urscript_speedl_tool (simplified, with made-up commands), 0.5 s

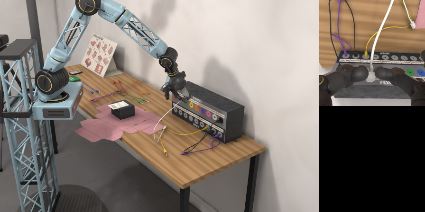R 122 845 1902, 28 93 24, -60 -3 80, 10, tips 0 -18 158, 30 94 176, 0 15 162, -30 95 176. Base. Camera 1112, 0 42 91, 100 0 0

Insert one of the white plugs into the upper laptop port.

speedl(in_tool([-0.033, -0.103, 0.173, -0.01, 0.00, 0.00]), a=5)
rq_move(255)
set_thumb([0.000, 0.000, 0.000])
set_index([0.000, 0.000, 0.000])
set_middle([0.000, 0.000, 0.000])
set_ring([0.000, 0.000, 0.000])
set_base([0.000, 0.000, 0.000])
